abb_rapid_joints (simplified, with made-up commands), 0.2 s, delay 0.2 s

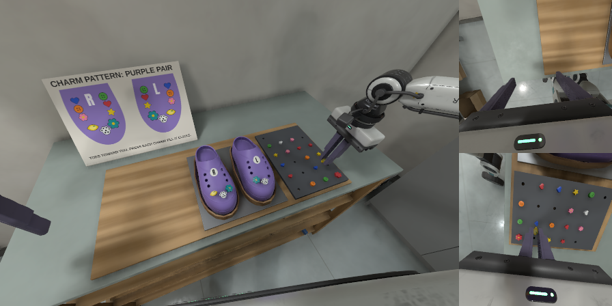R joints 107 67 -119 99 -84 71 -72, 460 -372 892, 5 6 -100, 98 21 6, 12. L joints 107 94 -85 135 -75 106 -124, 271 368 1022, 0 0 -100, 22 -98 0, 110. Torso joints 367. Base. Head -7 49. Camera 147 -10 1333, 65 -8 -76, -12 -99 0
T_ROB_R: MoveAbsJ [106.7,66.7,-118.8,99.3,-83.8,71.4,-72.0], v10, fine, tool0;
T_ROB_R: g_MoveTo 11.6;
T_ROB_L: MoveAbsJ [107.0,93.7,-85.3,135.1,-75.1,105.9,-123.7], v10, fine, tool0;
T_ROB_L: g_MoveTo 109.8;
Set_torso [367.5];
Set_base [0.0,0.0,0.0];
Set_head [-7.0,49.2];

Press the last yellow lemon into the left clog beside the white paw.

T_ROB_R: MoveAbsJ [110.6,70.6,-116.4,117.0,-84.4,66.6,-57.5], v400, fine, tool0;
T_ROB_R: g_MoveTo 9.9;
T_ROB_L: MoveAbsJ [107.0,93.8,-85.4,135.1,-75.2,105.8,-123.8], v10, fine, tool0;
